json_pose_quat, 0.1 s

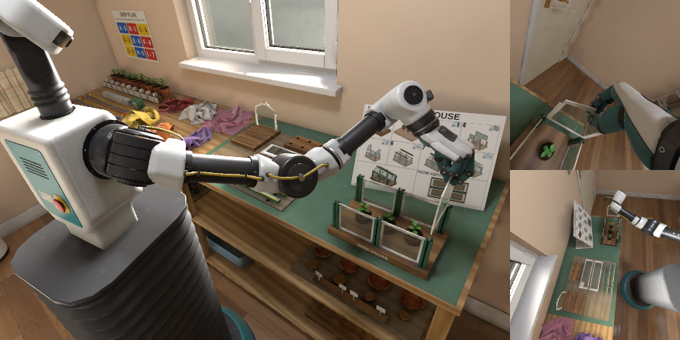R 434 -732 1041, -6 -13 -99, -16 -98 14, 0, tips 16 39 124, 24 53 125, 7 52 125, -10 43 56, -22 42 51. Base. Camera -296 -690 1555, 66 48 -58, 50 -86 -13
{"arm": {"position": [0.434, -0.732, 1.041], "rotation": [0.069, 0.994, -0.085, -0.024], "gripper": 0.000, "thumb": [0.016, 0.039, 0.124], "index": [0.024, 0.053, 0.125], "middle": [0.007, 0.052, 0.125], "ring": [-0.010, 0.043, 0.056], "little": [-0.022, 0.042, 0.051]}, "base": [0.000, 0.000, 0.000]}

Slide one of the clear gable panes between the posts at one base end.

{"arm": {"thumb": [0.016, 0.052, 0.119], "index": [0.023, 0.048, 0.123], "middle": [0.006, 0.046, 0.122], "ring": [-0.010, 0.044, 0.055], "little": [-0.021, 0.041, 0.051]}}
